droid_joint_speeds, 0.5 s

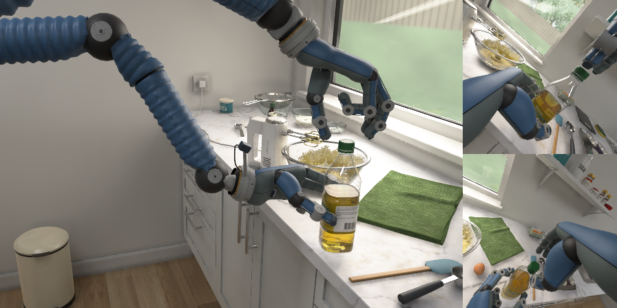R joints 123 -6 28 55 -68 -49 76, 960 -103 308, 13 -6 -99, 91 -40 14, 70, tips 26 27 198, 42 122 200, 11 123 200, -18 65 106. L joints 100 -11 21 68 9 44 54, 961 -94 104, 59 -74 -34, -78 -62 0, 90, tips 27 -17 198, 42 -131 200, 12 -134 200, -18 -68 91. Torso joints 369. Camera 377 -911 580, 33 88 -33, 94 -35 2

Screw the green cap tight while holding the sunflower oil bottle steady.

[0.34, 0.21, 0.03, 0.60, -0.12, 0.27, -0.01, 0.54, 0.000, 0.000, 0.000, 0.000, 0.000, 0.000, 0.000, 0.000, 0.000, 0.000, 0.000, 0.000, 0.06, 0.04, 0.01, 0.14, -0.04, 0.06, 0.03, 0.21, 0.000, 0.022, 0.000, 0.000, -0.024, 0.000, 0.000, -0.021, 0.000, 0.000, 0.003, 0.023, -0.001]
